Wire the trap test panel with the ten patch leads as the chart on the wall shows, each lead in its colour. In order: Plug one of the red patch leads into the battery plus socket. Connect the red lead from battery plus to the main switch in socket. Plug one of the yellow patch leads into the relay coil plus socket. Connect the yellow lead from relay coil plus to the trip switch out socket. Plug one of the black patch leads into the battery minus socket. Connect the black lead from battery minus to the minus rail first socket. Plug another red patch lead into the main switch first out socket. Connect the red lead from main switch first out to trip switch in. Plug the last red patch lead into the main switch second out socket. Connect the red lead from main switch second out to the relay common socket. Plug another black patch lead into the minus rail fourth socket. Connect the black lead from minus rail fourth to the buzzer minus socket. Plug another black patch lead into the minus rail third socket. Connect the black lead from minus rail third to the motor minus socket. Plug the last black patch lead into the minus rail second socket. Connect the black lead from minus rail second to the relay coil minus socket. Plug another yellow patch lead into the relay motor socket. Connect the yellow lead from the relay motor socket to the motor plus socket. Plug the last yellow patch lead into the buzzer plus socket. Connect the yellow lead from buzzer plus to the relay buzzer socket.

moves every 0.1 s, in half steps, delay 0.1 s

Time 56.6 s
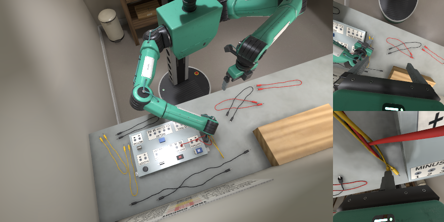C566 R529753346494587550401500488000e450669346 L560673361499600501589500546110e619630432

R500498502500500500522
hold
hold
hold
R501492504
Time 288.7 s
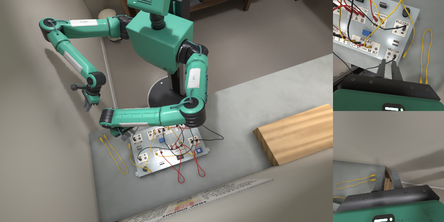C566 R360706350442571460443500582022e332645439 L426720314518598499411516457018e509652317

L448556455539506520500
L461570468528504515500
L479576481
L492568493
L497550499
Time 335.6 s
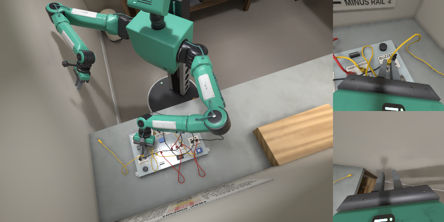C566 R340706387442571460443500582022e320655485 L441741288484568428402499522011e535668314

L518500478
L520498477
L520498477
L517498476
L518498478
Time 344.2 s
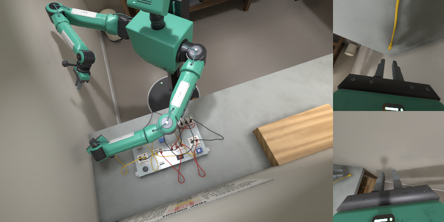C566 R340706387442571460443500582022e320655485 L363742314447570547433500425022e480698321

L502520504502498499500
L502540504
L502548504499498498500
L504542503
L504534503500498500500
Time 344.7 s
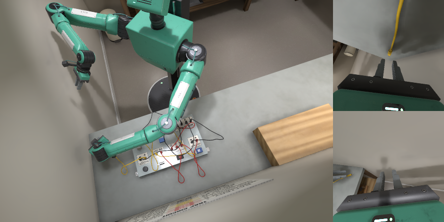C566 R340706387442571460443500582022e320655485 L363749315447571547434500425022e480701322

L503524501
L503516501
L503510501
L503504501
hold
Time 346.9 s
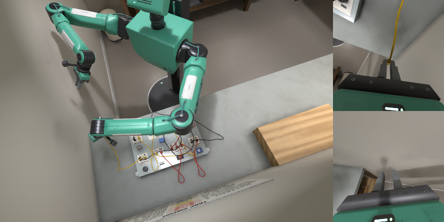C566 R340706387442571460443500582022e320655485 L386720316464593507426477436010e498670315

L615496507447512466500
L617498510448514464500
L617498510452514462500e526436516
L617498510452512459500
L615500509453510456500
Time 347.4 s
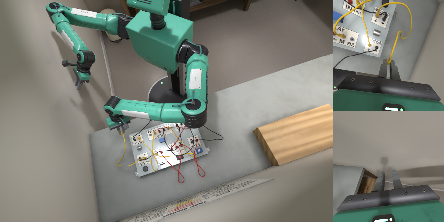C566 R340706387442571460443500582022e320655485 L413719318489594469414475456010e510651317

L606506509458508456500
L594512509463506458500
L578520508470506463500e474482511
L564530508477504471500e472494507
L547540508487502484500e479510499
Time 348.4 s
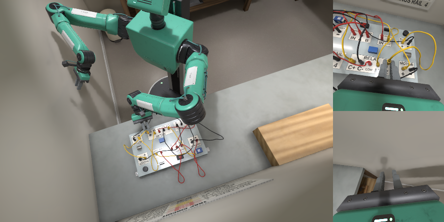C566 R340706387442571460443500582022e320655485 L447733321521571433404500471010e507647320

L505512502
hold
L503498501
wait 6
L501500502
hold
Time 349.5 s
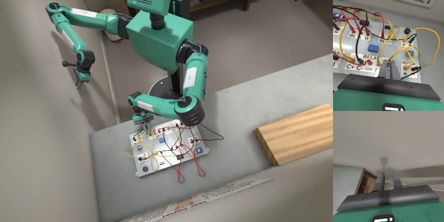C566 R340706387442571460443500582022e320655485 L448737321521571433404500471010e506649319

hold
hold
L503510501498500496500
L503520501
L503524501501500497500
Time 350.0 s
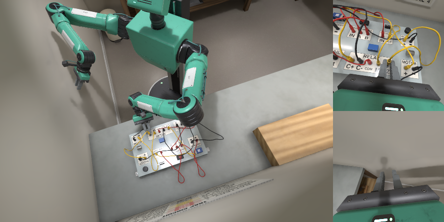C566 R340706387442571460443500582022e320655485 L448739321522570432404501471010e505650319

L503522501e487510500
L503520501500500500500e487510500
L500520500
L500520500
L500518500
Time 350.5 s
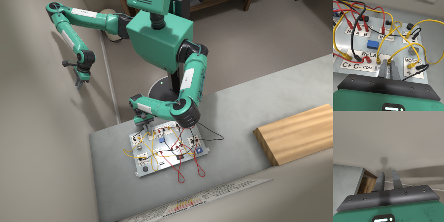C566 R340706387442571460443500582022e320655484 L448744321523570432405503470010e502653318

L500520500
L502520499
L500516500
hold
hold
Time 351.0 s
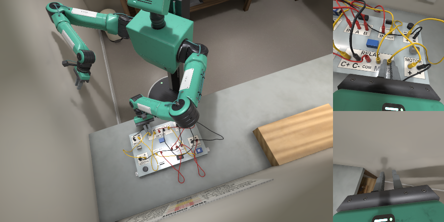C566 R340706387442571460443500582022e320655484 L448745321523569431405502470011e500654318

L502506499
L502498499
hold
hold
hold
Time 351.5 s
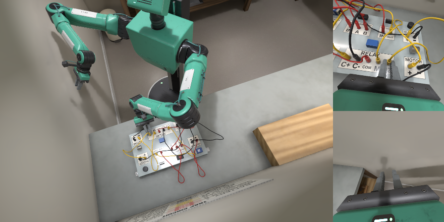C566 R340706387442571460443500582022e320655484 L448745321523570433404503470011e502654318

hold
hold
L500496500500500500510
L500496500500500500507
L501498502
hold
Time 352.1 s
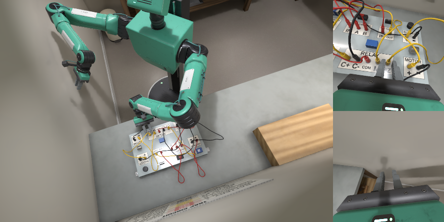C566 R340706387442571460443500582022e320655485 L448745321523570433405503470018e502654318

L503494505
L499484512
L495474521
L494464528
L493456530e488472513
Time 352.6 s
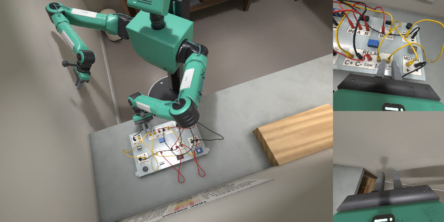C566 R340706387442571460443500582022e320655485 L447741324523570433404503471018e501652319

L494454528
L495448525
L496438522
L496424518500500500504
L497404513e522438525
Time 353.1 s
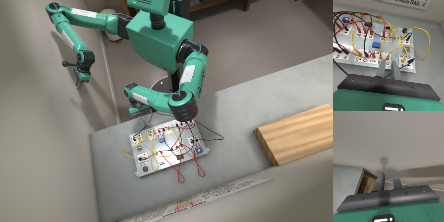C566 R340706387442571460443500582022e320655485 L445727331523570433404503471018e500644322

L502394508e526412543
L503398505e531418543
L504414503
L502434499e522462522
L504458498e513468521
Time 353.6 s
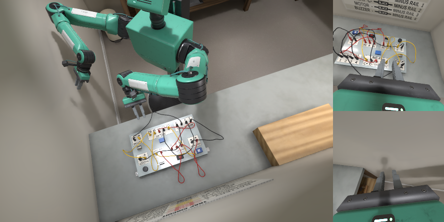C566 R340706387442571460443500582022e320655485 L444702332522570433404502471022e508626331

L503480501e505482513
hold
hold
hold
hold
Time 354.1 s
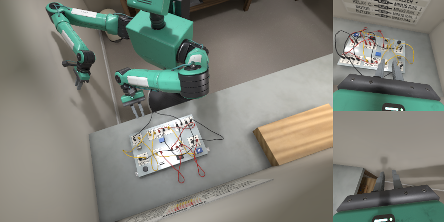C566 R340706387442571460443500582022e320655484 L444698332523570433404503471022e510621334

hold
hold
hold
hold
hold
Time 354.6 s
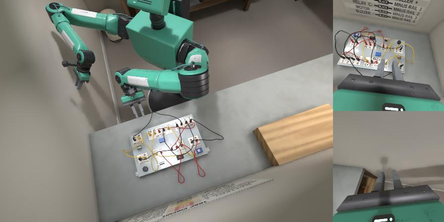C566 R340706387442571460443500582022e320655484 L444698332523570433404503471022e510621334

done
